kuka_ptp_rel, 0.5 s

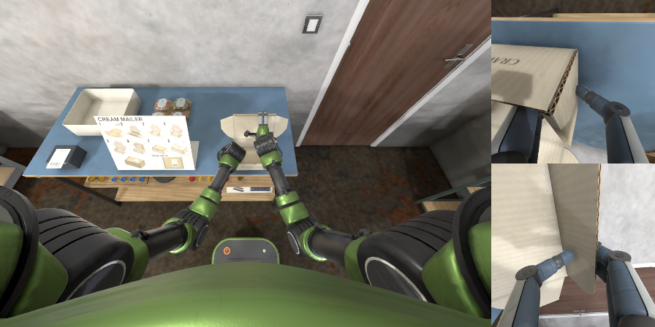R joints -20 7 94 -19 -54 25, 705 -79 1039, 100 -1 0, 0 0 100, 0, tips 0 -7 140, 12 11 144, -12 11 144. L joints -23 11 78 -35 -81 -61, 581 69 826, 35 -21 -91, 11 98 -18, 4, tips 0 10 144, 12 -11 145, -12 -10 145. Torso joints 709. Base. Head 0 62. Camera 97 0 1696, 47 0 -88, 0 -100 0

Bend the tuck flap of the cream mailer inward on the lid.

R: PTP_REL {A1 -0.16, A2 0.29, A3 -14.46, A4 -40.63, A5 24.40, A6 39.69}
R: GRIP(0.0)
R: SET_thumb({thumb_x 0.0, thumb_y -2.8, thumb_z 3.1})
R: SET_index({index_x 0.0, index_y 1.9, index_z 1.2})
R: SET_middle({middle_x 0.0, middle_y 1.5, middle_z 1.3})
L: PTP_REL {A1 -0.01, A2 -0.07, A3 0.12, A4 -0.01, A5 -0.02, A6 0.00}
L: GRIP(0.0)
